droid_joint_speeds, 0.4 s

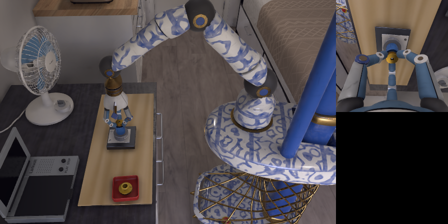R joints -10 37 4 91 -3 52 28, 557 114 111, 1 0 -100, 97 -23 1, 24, tips 0 -19 147, 18 10 146, -17 10 146. Torso joints 474. Base. Camera 211 856 911, 15 -71 -69, -98 -20 -1

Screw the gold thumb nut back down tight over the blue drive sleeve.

[-0.37, 0.02, -0.53, -0.01, 0.41, 0.01, 1.93, 0.94, 0.000, 0.000, 0.000, 0.000, 0.000, 0.000, 0.000, 0.000, 0.000, 0.000, 0.000, 0.000, 0.000]
